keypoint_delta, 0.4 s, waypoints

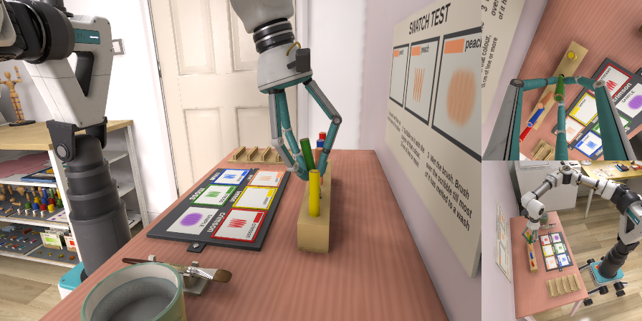R 102 172 448, 23 97 -10, -93 24 29, 9, tips 0 -15 198, 8 4 198, -9 4 198. Camera 1024, -2 31 95, 100 7 0

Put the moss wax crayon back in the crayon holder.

R501504499505500499496502502t500519493i480484490m519485491
